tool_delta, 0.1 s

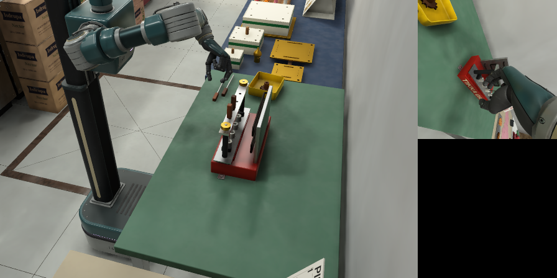R 32 748 1225, -15 83 -54, 96 -1 -28, 32, tips 15 23 124, 24 70 126, 7 70 125, -10 41 66, -22 39 60. Base. Camera 918, 0 65 76, 100 -1 0

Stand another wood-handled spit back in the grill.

R555484511500529500501t500500500i500500500m500500500r500500500l500500500 B500500500
